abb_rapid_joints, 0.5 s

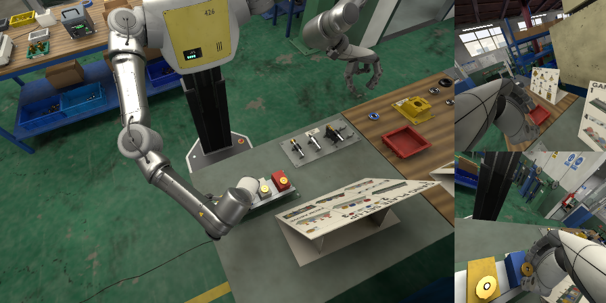R joints 63 23 -61 46 -77 88 72, 619 -32 111, 1 0 -100, -72 70 0, 32, tips 14 25 134, 26 73 135, 7 74 135, -11 47 60. L joints 99 89 -97 133 -125 102 -40, 499 421 360, 35 15 -93, -25 -94 -24, 33, tips 15 -26 134, 26 -75 135, 7 -75 135, -11 -43 71. Torso joints 840. Base. Camera 904 -131 880, -54 11 -84, 33 94 -9
T_ROB_R: MoveAbsJ [62.7,22.8,-60.9,46.2,-76.9,88.3,72.1], vmax, fine, tool0;
T_ROB_R: g_MoveTo 31.9;
T_ROB_R: Set_thumb [14.5,25.5,134.0];
T_ROB_R: Set_index [26.1,73.1,135.4];
T_ROB_R: Set_middle [6.7,74.1,135.2];
T_ROB_R: Set_ring [-10.8,46.8,60.4];
T_ROB_L: MoveAbsJ [99.3,89.3,-97.1,133.0,-125.0,101.6,-39.6], vmax, fine, tool0;
T_ROB_L: g_MoveTo 32.5;
T_ROB_L: Set_thumb [14.6,-26.4,133.9];
T_ROB_L: Set_index [25.5,-75.3,135.4];
T_ROB_L: Set_middle [6.6,-74.9,134.9];
T_ROB_L: Set_ring [-11.0,-43.4,71.0];
Set_torso [839.6];
Set_base [0.0,0.0,0.0];

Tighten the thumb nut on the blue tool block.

T_ROB_R: MoveAbsJ [75.1,8.6,-77.1,25.6,-86.7,109.4,14.0], vmax, fine, tool0;
T_ROB_R: g_MoveTo 32.2;
T_ROB_R: Set_thumb [14.7,26.0,133.8];
T_ROB_R: Set_index [26.1,75.1,135.4];
T_ROB_R: Set_middle [6.7,74.5,135.2];
T_ROB_R: Set_ring [-10.7,44.0,70.5];
T_ROB_L: MoveAbsJ [99.4,89.2,-97.0,133.1,-124.9,101.8,-39.5], vmax, fine, tool0;
T_ROB_L: g_MoveTo 32.8;
T_ROB_L: Set_thumb [14.5,-26.5,133.8];
T_ROB_L: Set_index [25.6,-75.8,135.5];
T_ROB_L: Set_ring [-11.0,-43.6,70.7];
